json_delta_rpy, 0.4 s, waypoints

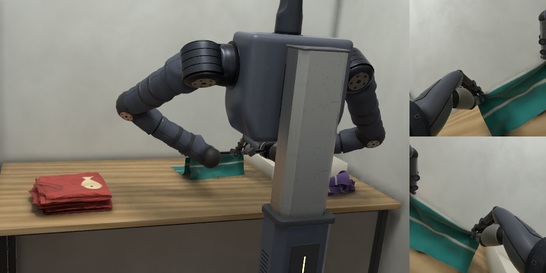R 551 -114 100, 72 20 -67, 66 10 74, 0, tips 16 38 126, 22 52 126, 4 49 126, -13 47 122, -28 49 109. L 528 80 101, 74 -2 -67, -67 -6 -74, 0, tips 15 -40 125, 22 -53 126, 4 -52 126, -12 -47 122, -28 -49 109. Base. Camera -1134 630 610, 91 -32 -24, -32 -95 7

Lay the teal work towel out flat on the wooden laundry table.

{"right": {"position": {"x": -103.8, "y": -12.3, "z": -47.5}, "rotation": {"roll": -2.0, "pitch": 8.1, "yaw": -0.7}, "thumb": {"thumb_x": 0.7, "thumb_y": 18.2, "thumb_z": -6.0}, "index": {"index_x": -1.5, "index_y": -9.6, "index_z": -3.3}, "middle": {"middle_x": -0.3, "middle_y": -4.0, "middle_z": -2.2}, "ring": {"ring_x": 0.0, "ring_y": 0.3, "ring_z": -0.1}, "little": {"little_x": 0.2, "little_y": 0.5, "little_z": 0.5}}, "left": {"position": {"x": -104.0, "y": -12.7, "z": -48.2}, "rotation": {"roll": 0.1, "pitch": 8.1, "yaw": 0.1}, "thumb": {"thumb_x": 0.5, "thumb_y": -16.0, "thumb_z": -5.6}, "index": {"index_x": -1.2, "index_y": 9.7, "index_z": -3.7}, "middle": {"middle_x": 0.5, "middle_y": 5.3, "middle_z": -2.6}, "ring": {"ring_x": 0.0, "ring_y": -0.3, "ring_z": 0.0}, "little": {"little_x": 0.1, "little_y": 0.0, "little_z": 0.0}}, "base": {"forward": -0.1, "left": 0.0, "turn_left": 0.0}}
